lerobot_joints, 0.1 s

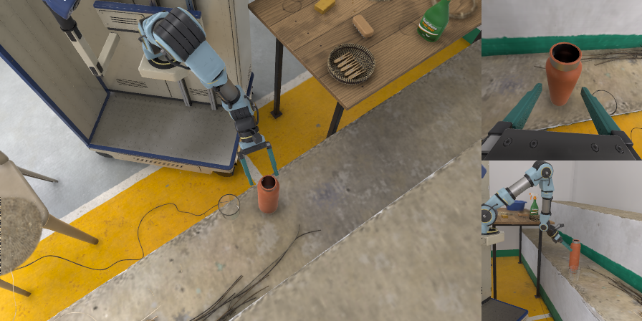R joints 53 44 24 132 -145 52 -23, 576 -493 186, 40 -65 -65, -85 -53 0, 80. Torso joints 432. Camera 665 -957 1339, -14 40 -91, 98 20 -6
{"j1.pos": 53.4, "j2.pos": 44.3, "j3.pos": 23.5, "j4.pos": 131.6, "j5.pos": -144.7, "j6.pos": 51.7, "j7.pos": -22.6, "grip.pos": 100, "t1.pos": 432.1}

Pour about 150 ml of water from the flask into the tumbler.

{"j1.pos": 53.6, "j2.pos": 49.1, "j3.pos": 22.1, "j4.pos": 125.7, "j5.pos": -146.8, "j6.pos": 50.5, "j7.pos": -23.5, "grip.pos": 100, "t1.pos": 432.2}
